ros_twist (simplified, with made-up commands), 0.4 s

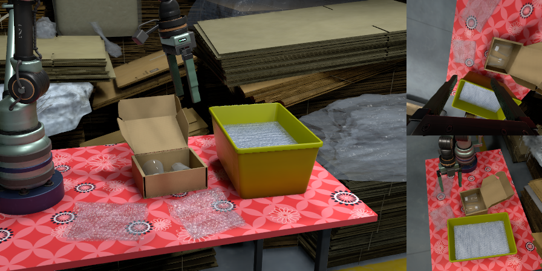R 385 -122 280, 19 -6 -98, -20 98 -10, 80. Camera 143 -1169 605, 24 90 -37, 97 -26 0

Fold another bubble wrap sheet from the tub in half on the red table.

twist: {linear: {x: 0.021, y: -0.007, z: 0.080}, angular: {x: -0.21, y: -0.68, z: 0.00}}
gripper: {position: 0.080}
